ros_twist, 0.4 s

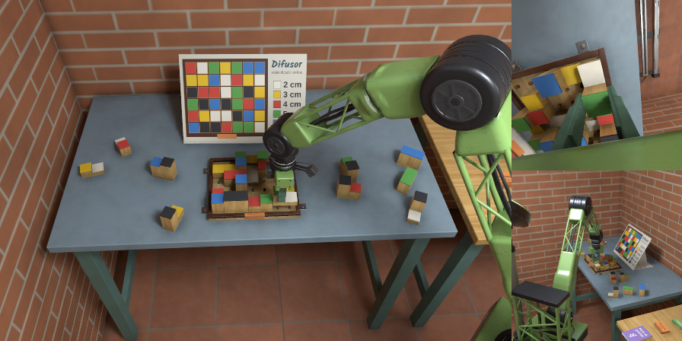R 797 98 79, 0 0 -100, -72 69 0, 34. Base. Camera 314 723 1074, 45 -49 -75, -73 -69 1

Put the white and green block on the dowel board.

twist: {linear: {x: 0.000, y: 0.001, z: -0.025}, angular: {x: 0.00, y: 0.00, z: 0.00}}
gripper: {position: 0.000}
cmd_vel: {linear: {x: 0.000, y: 0.000}, angular: {z: 0.000}}
